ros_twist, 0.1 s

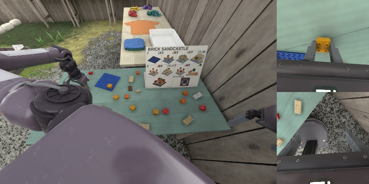R 389 -210 269, 0 0 -100, 0 -100 0, 110. L 185 629 38, 0 0 -100, -37 93 0, 30. Base. Head 39 55. Camera 107 47 598, 44 36 -82, 63 -78 0

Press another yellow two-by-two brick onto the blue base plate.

right_twist: {linear: {x: 0.000, y: 0.000, z: 0.000}, angular: {x: 0.00, y: 0.00, z: 0.00}}
right_gripper: {position: 0.110}
left_twist: {linear: {x: 0.260, y: -0.070, z: 0.015}, angular: {x: 0.00, y: -0.01, z: -0.09}}
left_gripper: {position: 0.000}
cmd_vel: {linear: {x: 0.000, y: 0.000}, angular: {z: 0.00}}
head: {pan: 0.00, tilt: 0.00}
